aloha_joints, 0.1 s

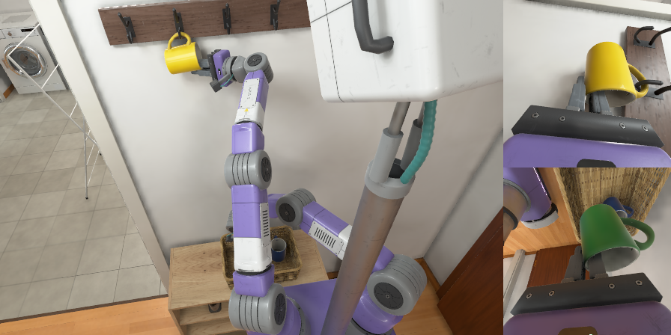R joints -35 91 1 62 -43 65 155, 431 93 284, 3 -45 -89, 100 6 0, 13. L joints -23 43 -1 36 -94 75 -25, 650 261 983, 59 79 -15, 13 10 99, 14. Torso joints 401. Camera -296 210 1417, 73 -8 -68, -15 -99 -4
[-0.410, 0.748, -0.026, 0.621, -1.634, 1.308, -0.429, 0.14, -0.619, 1.590, 0.010, 1.086, -0.753, 1.136, 2.699, 0.14, 0.401]

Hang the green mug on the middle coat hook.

[-0.411, 0.746, -0.027, 0.626, -1.637, 1.307, -0.429, 0.53, -0.621, 1.587, 0.009, 1.091, -0.754, 1.133, 2.703, 0.00, 0.401]
